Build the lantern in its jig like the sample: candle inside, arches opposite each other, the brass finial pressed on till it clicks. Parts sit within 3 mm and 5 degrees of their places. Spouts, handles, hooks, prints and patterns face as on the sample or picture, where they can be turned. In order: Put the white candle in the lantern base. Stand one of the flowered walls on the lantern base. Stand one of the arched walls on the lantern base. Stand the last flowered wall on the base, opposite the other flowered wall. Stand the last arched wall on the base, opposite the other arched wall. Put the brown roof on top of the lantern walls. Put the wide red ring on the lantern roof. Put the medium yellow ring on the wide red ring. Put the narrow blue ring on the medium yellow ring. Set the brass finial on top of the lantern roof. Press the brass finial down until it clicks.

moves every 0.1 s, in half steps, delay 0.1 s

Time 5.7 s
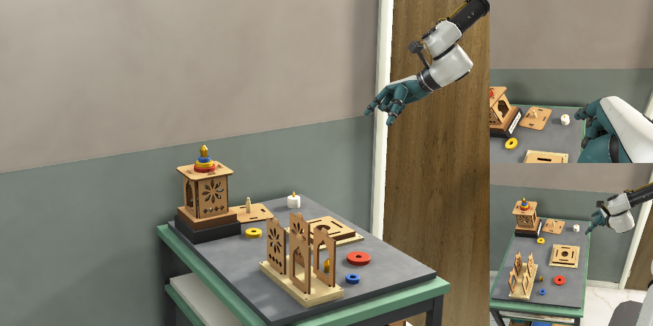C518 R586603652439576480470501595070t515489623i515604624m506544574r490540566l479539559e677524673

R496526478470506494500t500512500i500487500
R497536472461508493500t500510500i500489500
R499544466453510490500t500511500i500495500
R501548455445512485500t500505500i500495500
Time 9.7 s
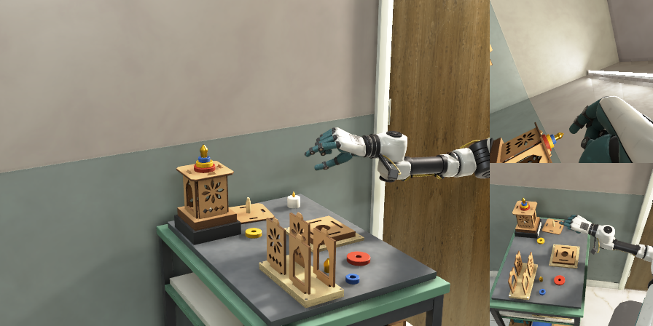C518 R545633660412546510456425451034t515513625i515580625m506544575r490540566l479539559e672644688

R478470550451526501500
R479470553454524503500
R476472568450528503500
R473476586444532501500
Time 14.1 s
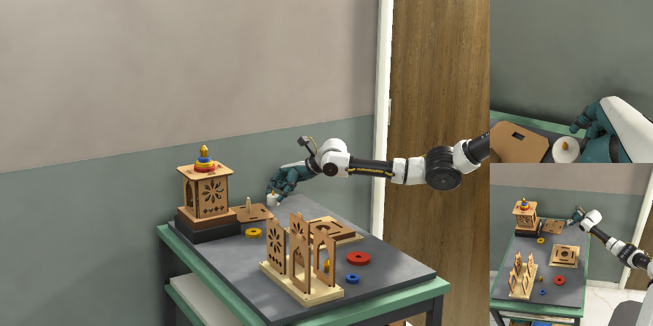C518 R521676709441575470454500589034t515513625i515580625m506544575r490540566l479539559e635643667

hold
Rt500505500i501495500
hold
Rt500505500i500495500
Rt500505500i500495500
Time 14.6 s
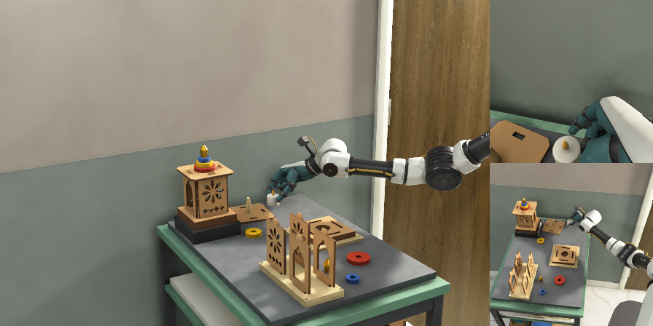C518 R521676709441575470454500589028t515517625i515576626m506544575r490540566l479539559e635644667

Rt500505500i500495500
Rt500504500i500495500
Rt500505500i500495500
Rt500504499i500496499m500500499
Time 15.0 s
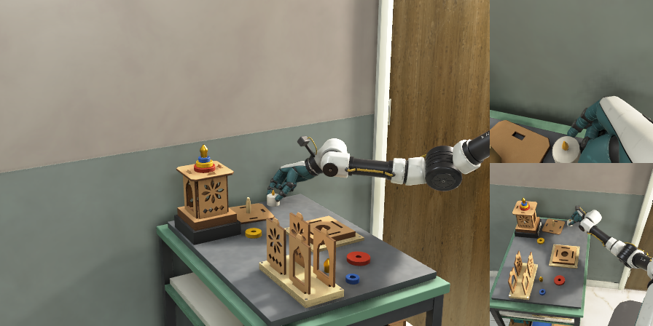C518 R521676709441575470454500589021t515521625i515571626m506544575r490540566l479539559e635644667

Rt500508498i501492498m500500497r500501498l500500498
Rt501513497i502487497r500500497
Rm500500497r500500497l501500497
Rt501514497i501487497m500500497r500500497
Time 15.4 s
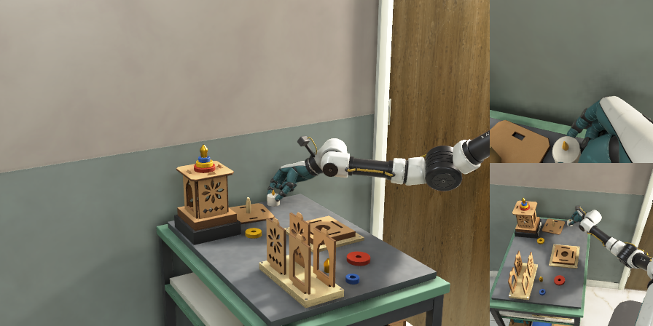C518 R521676709441575470454500589019t515523624i516570625m506544572r490540564l479539558e635644667

Rm500500497r500500497l501500498
Rm500500497r500500497l500500498
hold
R501492498m500500497r500500497l500500498
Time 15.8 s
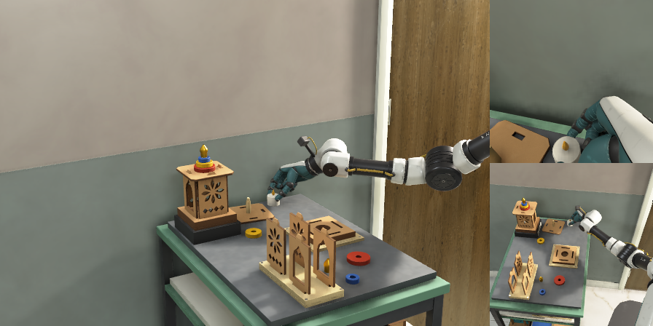C518 R521676709441575470454500589019t515523624i515570625m506544568r491540561l479539555e635644667

R502482497
R506468492500496500500m500500497r499501498l500501498
R514456476500490500500
R524452454500482500500
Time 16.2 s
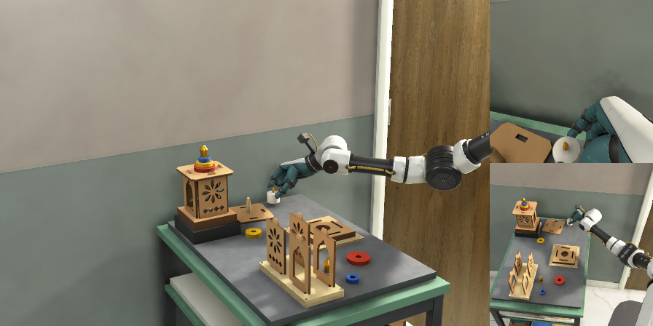C518 R521673708441575469453500588019t515523624i515570625m506544565r490540558l479540552e636643668

R535456427500474500500m500501498r500501499l500501499
R545466412500466500500
R550476404500460500500
R550480404500458500500r500501499l500501499
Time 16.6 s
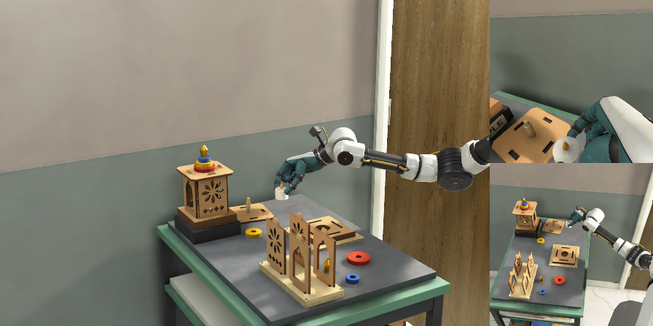C518 R528666694447575459438500579020t515523624i515570625m506545563r490541557l478541551e645646673

R549482405498456499500
R549484405497458501500
R552486405499458502500
R554490402500458500500
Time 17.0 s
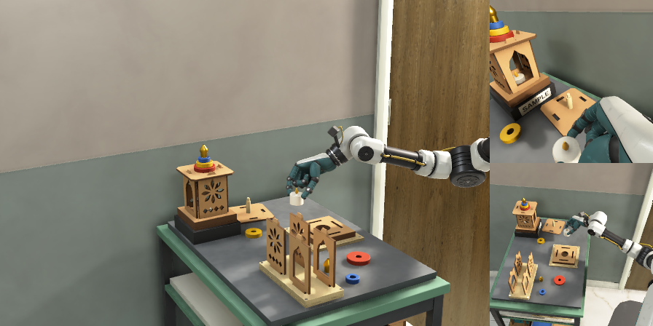C518 R537663676460575447419500559020t515523624i515570625m506545563r490542556l478542551e655647680

R555494400500460500500
R554502402498464499500
R547514416498472499500
R534522436498480499500
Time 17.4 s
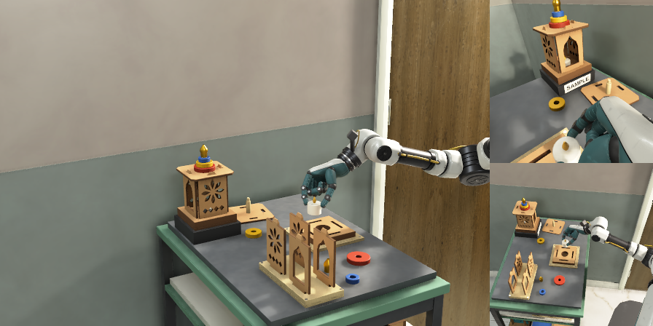C518 R548663657475575439407500538020t515523624i515570625m506545563r490542556l478542551e662647683

R520522463
R510516482500494500500
R503506495
hold
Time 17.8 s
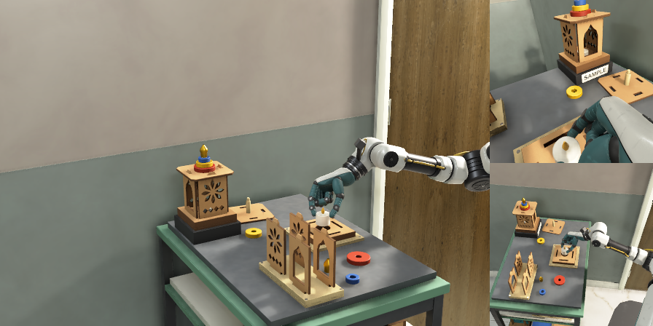C518 R552668650479575437405500531020t515523624i515570625m506545563r490542556l478542551e664650680

hold
R501500498
R499506497
R499514497
R499520497
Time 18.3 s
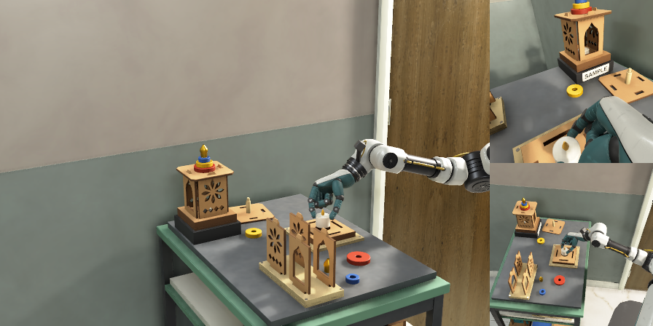C518 R551669650480575437405500531020t515523624i515570625m506545563r490542556l478542551e664651680

R501524498
R503524499
R501518498
R501508498
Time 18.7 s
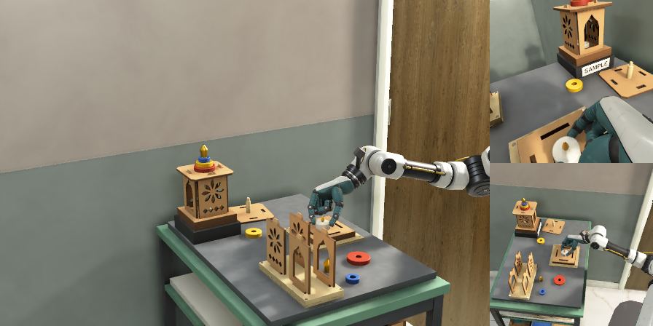C518 R551674650480575437405500531020t516523624i515569625m506545563r490542556l478542551e665653677

hold
Rt500513497r500501500
hold
R501500498
hold
Rt499507499i501494499
Rt499500500i499500500
R501498498t500498500i500502500
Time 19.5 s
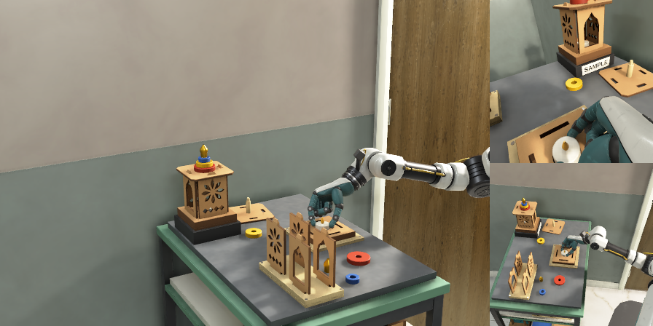C518 R551675650479575437405500531020t516522624i515570625m506545563r490543556l478542551e665653677

Rt500496500i500504500
Rt500491500i500510500m500499503r500499502l500499501
Rt499491500i500511500m500499507r500498504l501497503
Rt499492500i500510500m500498507r500499503l500499504
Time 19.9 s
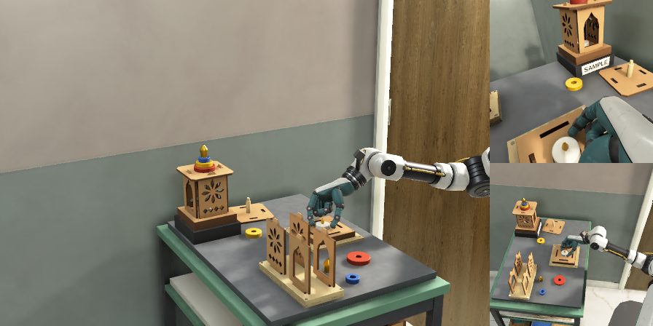C518 R551675650480575437405500531029t516516625i515576625m506544564r490542557l478541551e665653677

Rt499495500i500507500m500500506r500499506l500499503
Rt498496500m500500505l500499505
Rt498498500i500501500r500499504
Rt499505500i500497500r500500503l501500504
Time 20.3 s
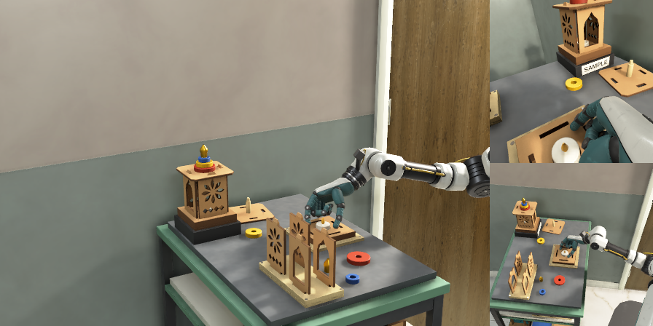C518 R551675650480575437405500531039t516511625i515585625m506543573r490540564l478539557e665653677

Rt500516498i501485499m500500499r499500500l501500500
R502496497t501528495i502474496m500500497r500500497l501501498
R501492498t501529493i502471493m500500497
R501484498t499488501i499510501m500500502r500500502l500500502
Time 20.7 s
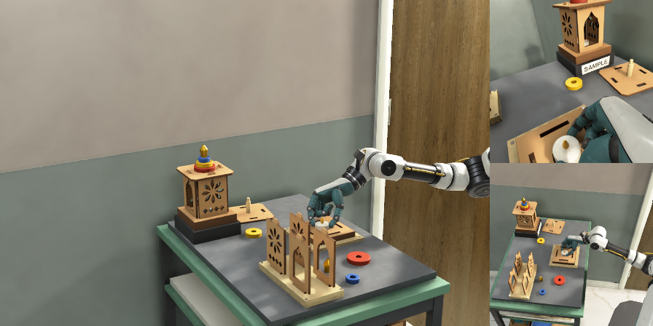C518 R551675650480575437405500531018t516524623i516571624m506543571r490540563l479540557e665653677

R501478498t499485501i499512501r500500502l500500502
R502466497t499485501i500513501r500500502
R502452497t500495500i500504500r500500501l500500501
R501446498t500502500i500499500
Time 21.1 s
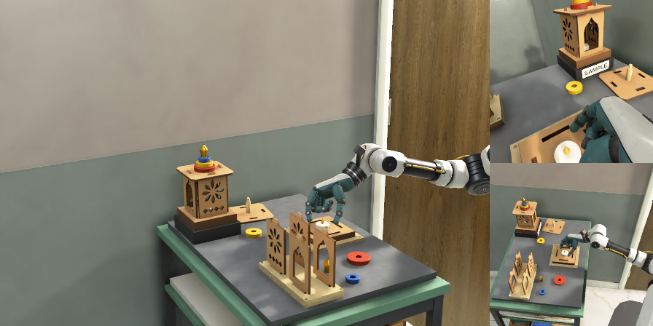C518 R551671650480575437405500531038t515510624i515583625m506543574r490540565l479540559e665652678

R501454498
R501470498i500498500
R502484497
hold
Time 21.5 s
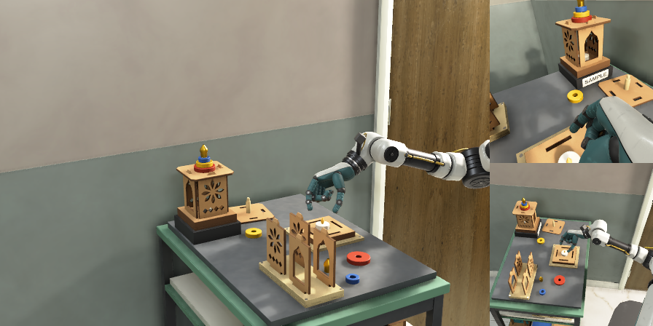C518 R551663650480575437405500531034t515513624i515581625m506543574r490540566l479539560e663649682

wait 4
R501498498
hold
hold
hold
Ri500501500m500500501
Rt500494501i502508501m499501512
Rt500485501i505515501m498511532
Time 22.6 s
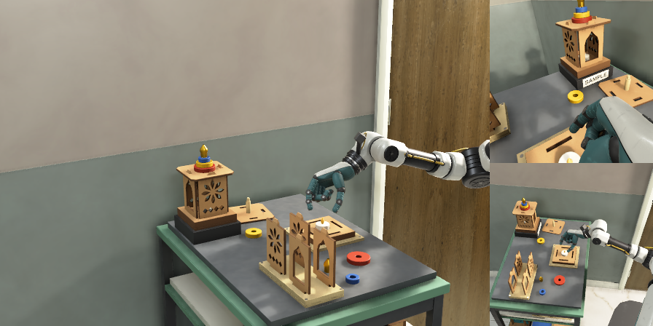C518 R551663650480575437405500531034t515513624i515581625m506543575r490540566l479539560e663648682

Rt500479499i505521499m499540546
Rt500482498i506514499m501559536
Rt500489498i504509498m502543516
Rm501525501
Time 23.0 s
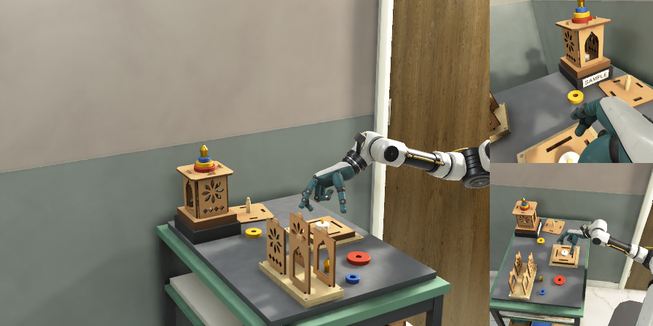C518 R551663650480575437405500531092t515490624i522603625m505591626r490540566l479539560e663648682

Ri501502499m500510499
hold
hold
hold
R499484497t500510502i501497500m500494500
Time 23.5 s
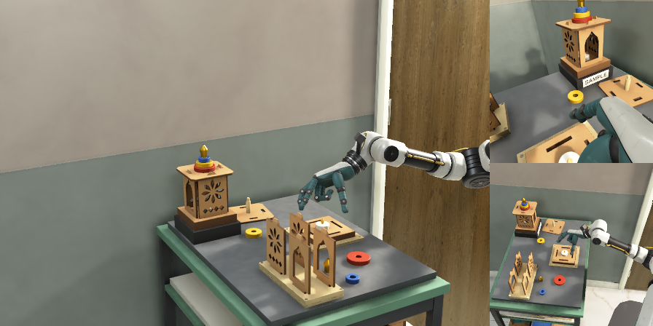C518 R551663650480575437405500531096t515488623i523602626m506606625r490540566l479539560e663648682

R497468493500496500500t500516502i501491500m500488500
R489452481499490502500t500514501m500488500
R480444465500484500500t500510499i500495498m500488500
R472448452500478500500t500509499i500493499m500488500
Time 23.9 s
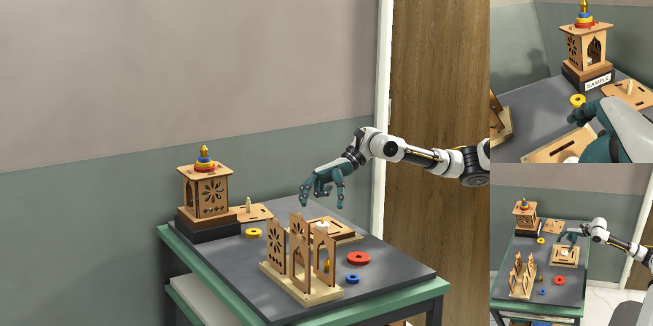C518 R550659649481574436404500528077t515502625i524592626m506595625r490540566l479539560e661647682

R469454445500474500500t500512500i500489500m500488500
R469464445500472500500t500513500i500488500m500488500
R471466447502472501500t500511500i500488500m500488500
R473470448502474501500t500509500i500488500m500488500
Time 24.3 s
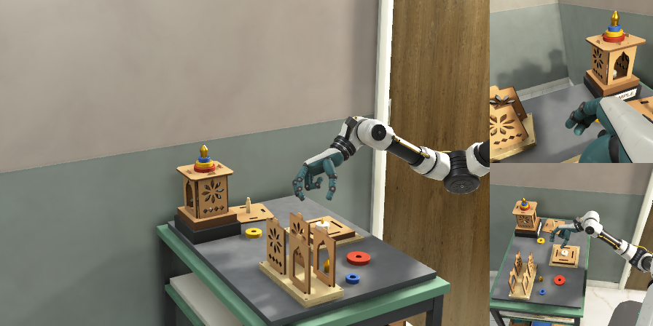C518 R545650640492574434401500513050t515516624i524581626m506580625r490540566l479539560e647649672

R474470446500474500500t500509500i500488500m500489500
R475472447500474500500t500507500i500494500m500495500
R475472447500472500500t500503500i500495500m500496500
R476474446500472500500m500498499
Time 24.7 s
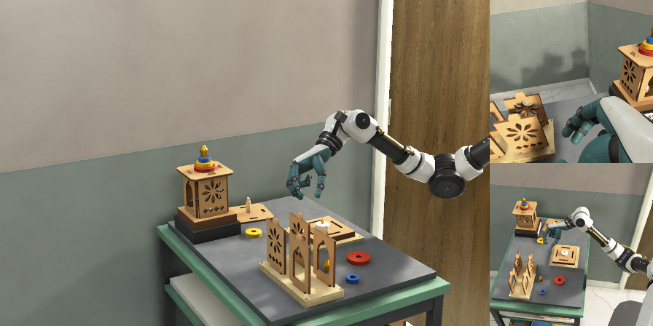C518 R539646630504574433400500495026t515527624i524567626m506567625r490540566l479539560e634647661

R476476443500472500500t501509497i499493498m500494498r500500498l500500498
R477478441499474502500t500504499i499497499m500498499r499500500l500500499
R479478438501474503500t500499501i500501501m500501501r500500501l500499500
R481482434502474501500i500503501l500500501
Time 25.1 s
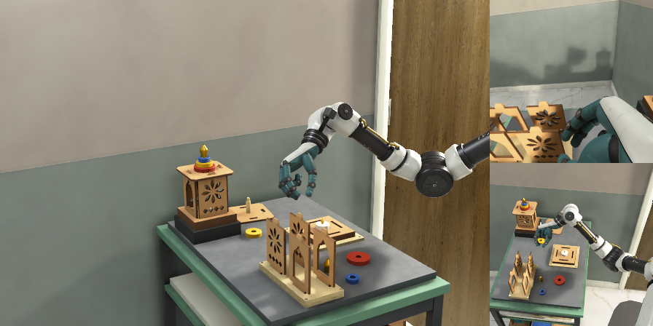C518 R535642619516574435403500476014t516533623i523562624m506562624r490540565l478539559e623641650

R483488433500474500500t500498501
R488504432500476500500
R493520435500478500500
R500538454502486501500
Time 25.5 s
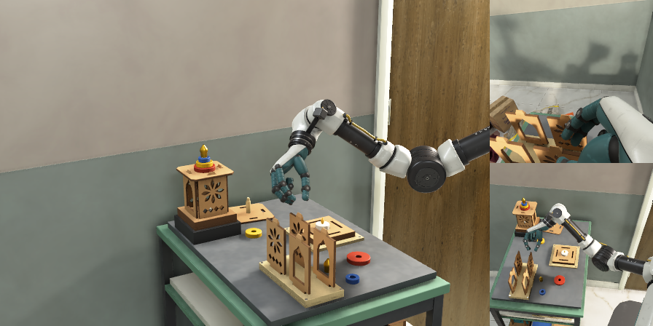C518 R531640607527574438409500460021t515529625i523564625m506565625r490540566l478539560e615634639

R503546478500492500500
R503540495
R503522499
hold
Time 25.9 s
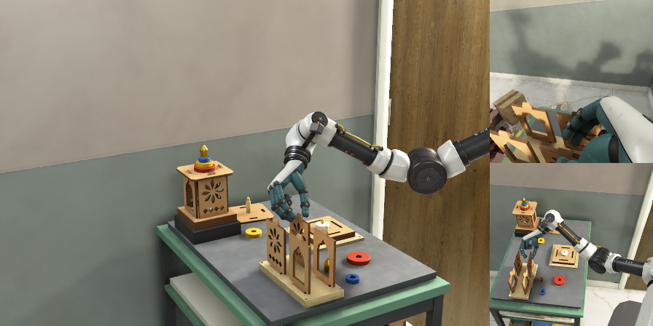C518 R531648601532574441412500453021t515529625i523565625m506565625r490540566l478539560e614634635

R502500497
R502496497
hold
hold
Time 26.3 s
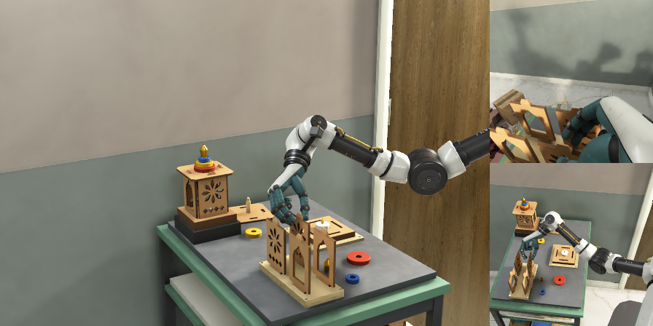C518 R531650601532574441412500453021t515529625i523565625m506565625r490540566l478539560e614634635

hold
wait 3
R507496497502500501500
R508496498
hold
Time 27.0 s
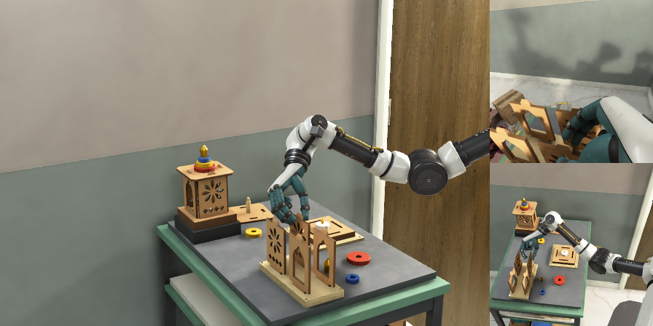C518 R531650601531575441412500453021t515529625i523565625m506565625r490540566l478539560e614635635

hold
R504496498
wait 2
Rt500506500i500495500m500495500
hold
Rt500506500i500495500m500495500
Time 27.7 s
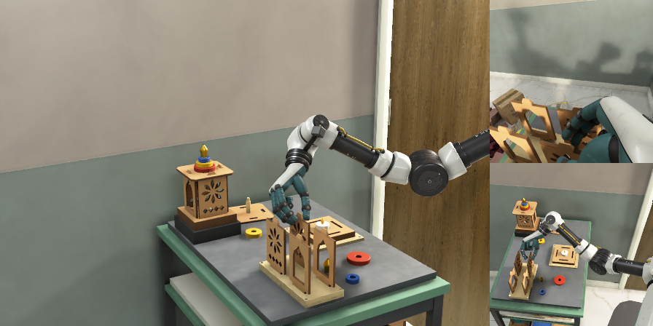C518 R532650601531575441412500453018t515530625i523563626m506564626r490540566l478539560e615635635

Rt500506500i500495500m500495500
Rt500505500i500495500m500495500
Rt500505500i500494500m500495500
Rt500501500m500499500
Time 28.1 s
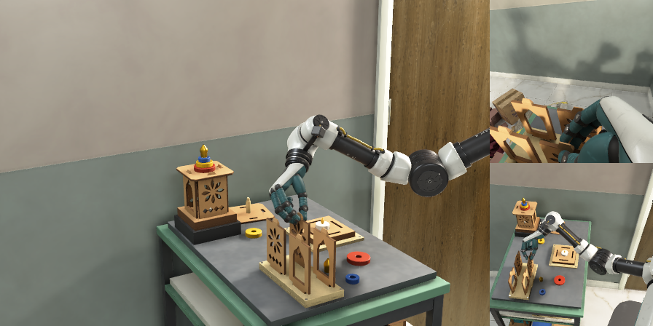C518 R532650601531575441412500453004t515537625i523557626m506557626r490540566l478539560e615635635

Rt501509497i499496498m500497498r500500499l501500499
Rt501517493i499494497m500493496r500500497l501500497
Rt502523491i498491496m500491495
R502494497t502521491r500500497l501500497
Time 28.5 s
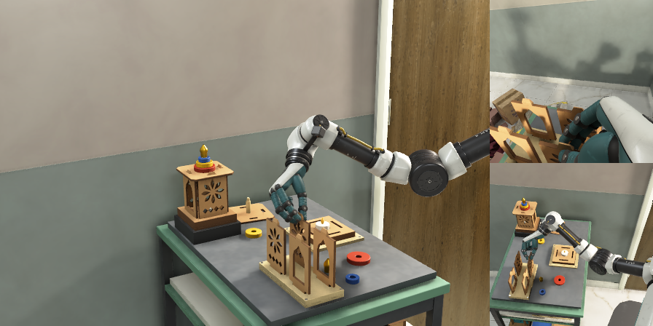C518 R532650601531575441412500453002t515539625i524555626m506556625r490540565l479539558e615635635

R504486498i498490496m499490495r500500497
R504474498t502520492r500500497l500500498
R503460499r500500497l500500498
R501448498
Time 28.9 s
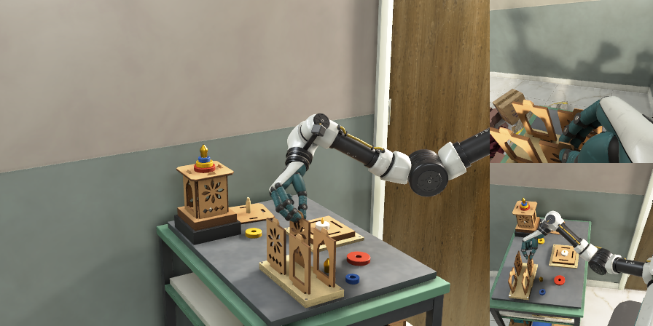C518 R532648601531575441412500453001t515540624i524555626m507555625r490540561l479539555e614635635

R501440498r500501497l500501498
R504446498
R504456498
R503472499r499501499l500501499
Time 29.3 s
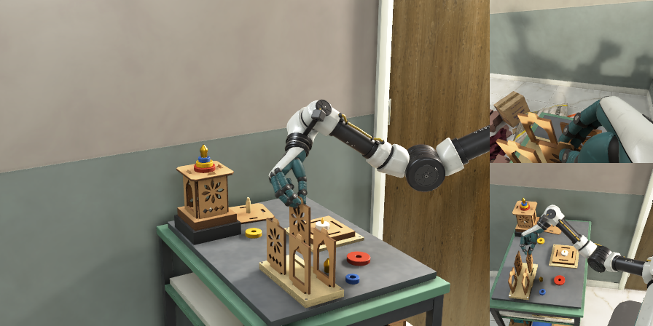C518 R532638601531575441412500453001t515540624i524555625m507555625r491541558l479540553e612631635

hold
hold
R504496498i497490496r500501499l500501499
hold
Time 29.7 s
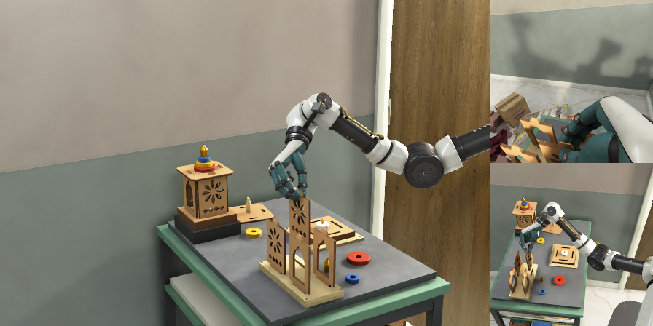C518 R532635601531575441412500453001t515540624i524555625m507555625r490541557l478541552e612630635

hold
Rt503520492r500498501l501499501
hold
Rr500498501l501499501
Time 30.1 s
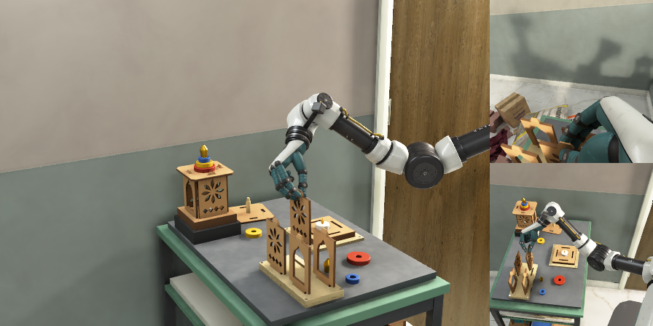C518 R532635601531575441412500453001t515540624i523555626m507555625r490541557l478541552e612630635

Rr500498501l501498501
Rr500498501
Rl501499501
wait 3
R505496503500506500500
R508496513500510500500
R517496526500518500500
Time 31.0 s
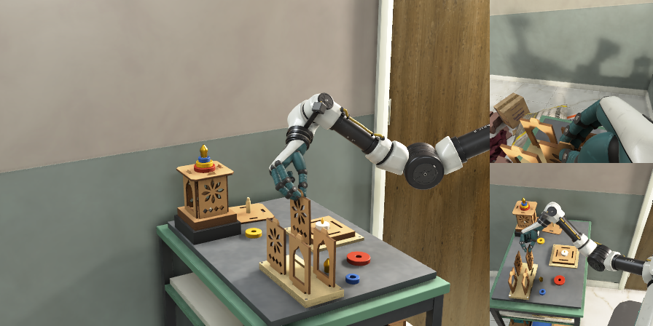C518 R532635602530575441411500455001t515540624i523555626m507555625r490538559l479539553e612631635

R520494535500526500500
R525494538499534502500
R525494538499538502500
R524496533500540500500
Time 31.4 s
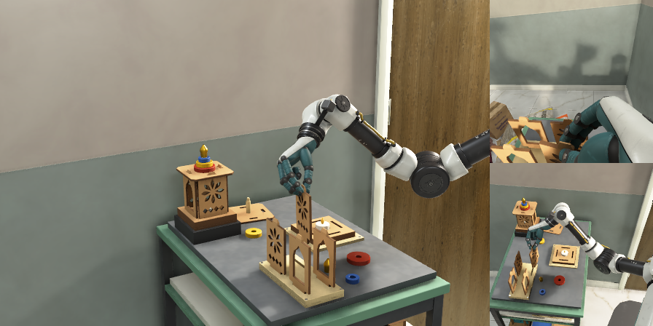C518 R535635609518575436404499472001t515540624i523555626m507555625r490538559l479539553e618638641

R521496529500540500500
R521496526500540500500
R522496525500540500500
R520494523499540502500
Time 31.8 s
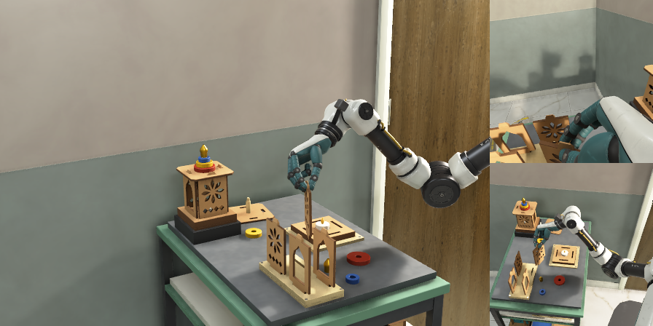C518 R538634614500574433400499499001t515540624i523555626m507555625r490538559l479539553e626647646

R520496521499540502500
R520496521500540500500
R521496519500540500500
R521498519502540501500
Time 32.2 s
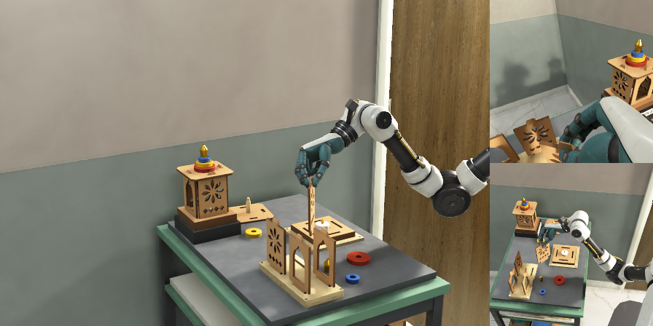C518 R541634619482574435403499526001t515540624i523555626m507555625r490538559l479539553e633653645

R523500520502540501500
R523498520502540501500
R524498521500540500500
R524500521500540500500
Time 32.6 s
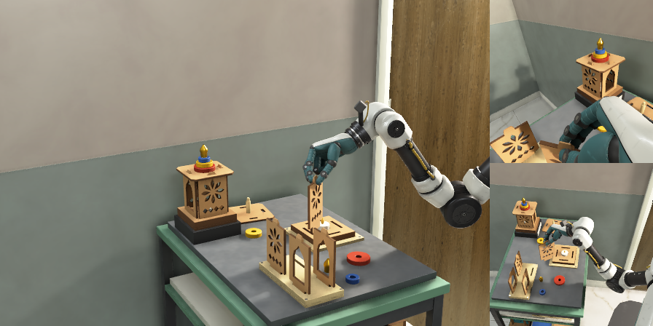C518 R544634624464574443414498551001t515540624i523555626m507555625r490538559l479539553e638659638

R526502522500540500500
R529504525502540501500
R533506527502540501500
R536510532502540501500
